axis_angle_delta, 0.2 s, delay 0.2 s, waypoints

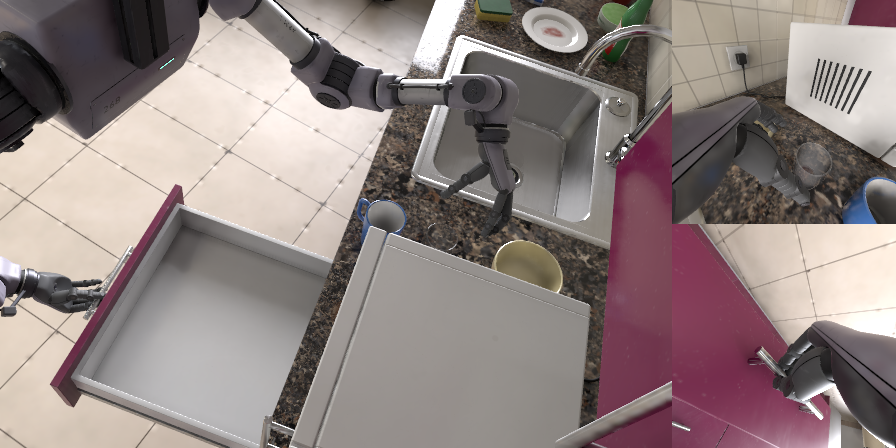R 33 -179 657, 78 62 11, 9 7 -99, 2, tips 15 36 124, 21 51 125, 5 55 126, -11 55 122, -29 50 110. L 618 275 1035, -14 -59 -79, -97 24 -1, 94, tips 15 8 124, 25 -101 126, 5 -102 125, -16 -101 122, -39 -99 105. Base. Camera 652 -471 1943, -20 52 -83, 82 55 14

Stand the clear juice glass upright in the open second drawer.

right position: -0.5 -0.4 -0.1; rotation: 0.16 0.96 -0.22 0.4; gripper: 0.1; thumb: 0.4 3.0 -1.4; index: -0.1 -1.4 -0.6; middle: 0.0 -0.9 -0.4; ring: 0.0 -0.4 -0.1; little: 0.0 0.1 0.0
left position: -0.3 -0.5 -0.6; rotation: -0.47 0.88 -0.05 0.1; gripper: 9.3; thumb: 0.0 -0.1 0.0; index: 0.0 0.2 0.0; middle: 0.0 0.2 0.0; ring: 0.0 0.2 0.0; little: 0.0 0.0 0.0
base: 0.0 0.0 0.0
